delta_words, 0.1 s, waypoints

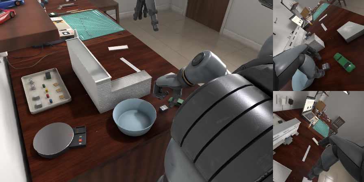R 42 277 706, 0 100 0, -52 0 86, 96, tips 17 -13 122, 29 106 124, 6 107 125, -18 107 121. L 111 487 507, -10 99 -8, 74 1 -67, 22, tips 17 -20 124, 26 -72 125, 6 -44 75, -13 -40 67. Camera 540, 1 66 75, 100 -2 0

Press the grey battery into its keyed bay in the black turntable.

R right 0 L right 1 down 5 tipaway 0 close 1t500500499i500500500m500500501r500500501
